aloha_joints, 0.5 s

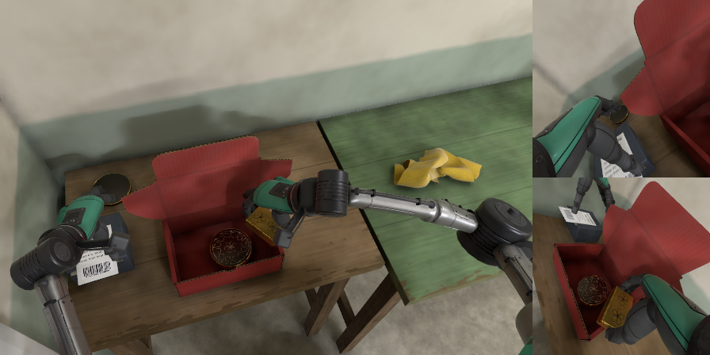R joints 70 45 -52 107 50 -82 41, 577 -147 126, 0 2 -100, 99 17 0, 70, tips 16 5 125, 24 90 125, 6 90 125, -10 42 56, -22 41 51. L joints 84 10 -35 37 63 -60 -21, 765 92 136, 8 -25 -96, -84 51 -20, 96, tips 15 12 123, 21 -106 124, 4 -106 125, -13 -107 122, -28 -104 102. Torso joints 197. Base. Camera 307 136 851, 40 -40 -82, -67 -74 4
[1.462, 0.174, -0.604, 0.641, 1.098, -1.054, -0.371, 1.00, 0.015, 0.012, 0.123, 0.021, -0.106, 0.124, 0.004, -0.106, 0.125, -0.013, -0.107, 0.122, -0.028, -0.104, 0.102, 1.225, 0.781, -0.901, 1.874, 0.869, -1.428, 0.707, 0.73, 0.016, 0.005, 0.125, 0.024, 0.090, 0.125, 0.006, 0.090, 0.125, -0.010, 0.042, 0.056, -0.022, 0.041, 0.051, 0.197, 0.000, 0.000, 0.000]

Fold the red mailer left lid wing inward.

[1.461, 0.175, -0.605, 0.645, 1.096, -1.051, -0.369, 1.00, 0.015, 0.012, 0.123, 0.021, -0.106, 0.124, 0.004, -0.106, 0.125, -0.013, -0.107, 0.122, -0.028, -0.104, 0.102, 1.322, 0.542, -0.965, 1.604, 0.856, -1.381, 0.536, 0.57, 0.016, 0.027, 0.123, 0.023, 0.080, 0.125, 0.006, 0.079, 0.124, -0.010, 0.042, 0.056, -0.021, 0.041, 0.051, 0.197, 0.000, 0.000, 0.000]
